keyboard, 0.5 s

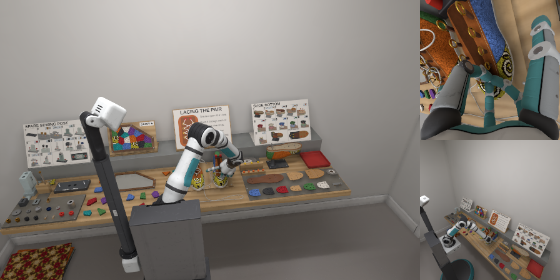R 26 1124 1396, -34 82 47, 25 55 -79, 1, tips 0 -7 132, 99 -32 140, 6 6 132, -7 7 133, -99 -33 139. Base. Camera 1203, -3 53 85, 100 5 0

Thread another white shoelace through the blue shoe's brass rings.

> d14 s7 e10 x1 index -7 2 3 little 7 2 4
